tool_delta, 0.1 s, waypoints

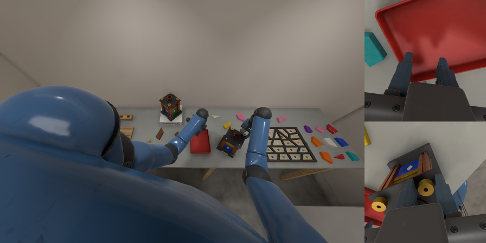R 411 717 377, 1 100 0, 66 0 -76, 31. L 124 820 453, 0 100 0, -46 0 -89, 39. Base. Camera 891, 0 83 56, 100 0 0

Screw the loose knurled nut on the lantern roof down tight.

R500500500501500421500 L500500501500500500500 B500500500
